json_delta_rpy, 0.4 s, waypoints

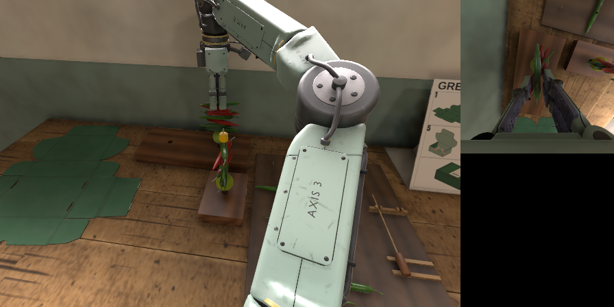R 808 132 1060, 0 0 -100, -97 -23 0, 21. Base. Camera 240 12 1358, 75 11 -65, 15 -99 0

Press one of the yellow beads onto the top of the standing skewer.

{"arm": {"position": {"x": 2.0, "y": -9.5, "z": 17.2}}}
